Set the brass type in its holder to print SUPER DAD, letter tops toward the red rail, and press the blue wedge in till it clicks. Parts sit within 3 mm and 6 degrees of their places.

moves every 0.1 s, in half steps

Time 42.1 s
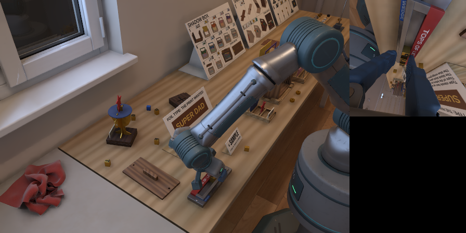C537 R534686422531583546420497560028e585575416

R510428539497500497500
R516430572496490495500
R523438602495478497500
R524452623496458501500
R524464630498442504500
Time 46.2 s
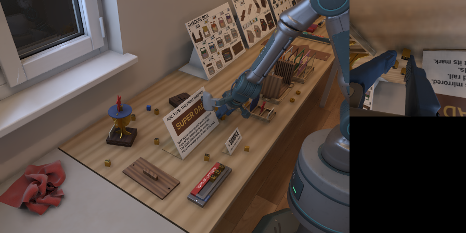C537 R549694508472583548414500450028e610557458

hold
hold
R501498498500500500472
hold
hold
R502498501
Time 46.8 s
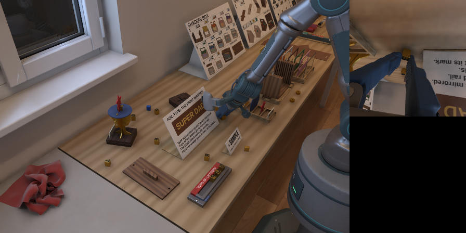C537 R549694508472583548414500450016e610557458

hold
hold
R501498498
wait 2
R501486498
R502474497
R506454482501500503500
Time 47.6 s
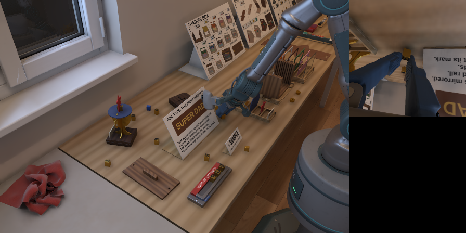C537 R549691508472583548414500450015e612556457

R508442463500500504500
R501438434497500505500
R493444412494504506500
R482456402496518504500
R478466401496532500500
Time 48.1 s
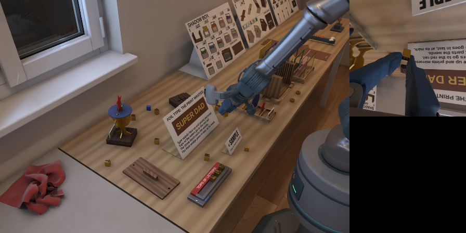C537 R548677491471583548411495454016e625550446

R474472395496546494500
R472476388496558493500
R468482381497564493500
R468488379501566494500
R471492379500568494500
